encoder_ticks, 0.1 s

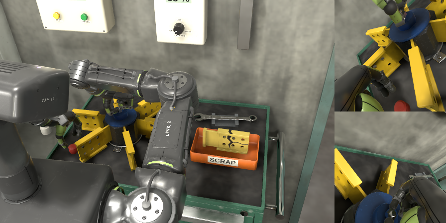R joints 100 4 -95 83 68 -105 117, 527 3 1066, 2 1 -100, 74 -68 0, 6, tips 17 31 107, 18 61 108, 6 44 69, -10 41 61, -21 40 55. L joints 97 54 -98 130 56 -70 70, 433 149 1017, 1 0 -100, -97 23 -1, 43, tips 15 -18 125, 24 -76 125, 6 -76 125, -10 -40 66, -21 -39 59. Torso joints 458. Base. Camera -324 -349 1762, 77 18 -62, 18 -98 -6
3190,2095,967,2987,2816,857,3382,6,17,31,107,18,61,108,6,44,69,-10,41,61,-21,40,55,3146,2665,931,3533,2683,1253,2848,43,15,-18,125,24,-76,125,6,-76,125,-10,-40,66,-21,-39,59,458,0,0,2048

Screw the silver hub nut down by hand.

3186,2016,958,2843,2884,764,3528,3,17,33,106,18,59,107,6,43,68,-10,41,61,-21,40,56,3145,2664,931,3532,2682,1253,2849,43,15,-17,124,24,-76,125,7,-75,125,-10,-40,66,-21,-39,59,459,0,0,2048
